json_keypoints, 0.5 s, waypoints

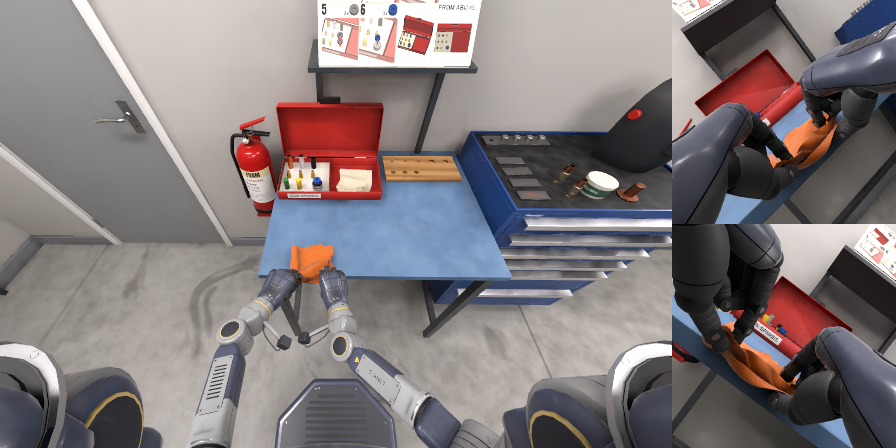R 457 38 857, 70 17 -69, 67 16 72, 0, tips 15 36 125, 16 57 127, 6 43 75, -10 40 66, -21 39 60. L 434 115 873, 55 -29 -79, -70 37 -62, 0, tips 16 -40 124, 16 -55 125, 6 -44 67, -10 -42 60, -21 -41 54. Base. Head 0 52. Camera 106 1 1572, 62 0 -79, 0 -100 0
{"right": {"points": [373.0, 18.2, 940.4, 450.3, 36.8, 849.9, 463.8, 40.1, 864.3], "thumb": [15.0, 36.2, 125.0], "index": [15.9, 57.4, 126.7], "middle": [6.2, 43.2, 74.8], "ring": [-9.8, 40.0, 66.2], "little": [-21.0, 39.4, 59.7]}, "left": {"points": [368.0, 149.4, 967.7, 426.6, 118.5, 867.1, 440.5, 111.2, 879.4], "thumb": [15.9, -40.4, 123.8], "index": [16.2, -55.3, 125.0], "middle": [6.5, -44.0, 67.5], "ring": [-9.7, -41.5, 60.0], "little": [-21.4, -40.8, 53.7]}, "base": [0.0, 0.0, 0.000], "head": [-0.001, 0.907]}

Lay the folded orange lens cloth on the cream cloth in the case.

{"right": {"points": [392.5, 19.4, 958.5, 449.0, 36.2, 853.5, 465.1, 40.8, 864.8], "thumb": [15.9, 49.3, 122.0], "index": [17.5, 46.8, 122.6], "middle": [6.2, 43.2, 71.8], "ring": [-9.8, 40.0, 64.2], "little": [-21.0, 39.4, 57.7]}, "left": {"points": [366.8, 150.3, 967.1, 426.1, 118.9, 867.1, 440.0, 111.6, 879.6], "thumb": [15.9, -43.7, 122.8], "index": [16.3, -52.3, 124.2], "middle": [6.4, -43.6, 67.5], "ring": [-9.7, -41.6, 60.2], "little": [-21.2, -40.3, 54.1]}, "base": [-0.2, 0.0, 0.000]}
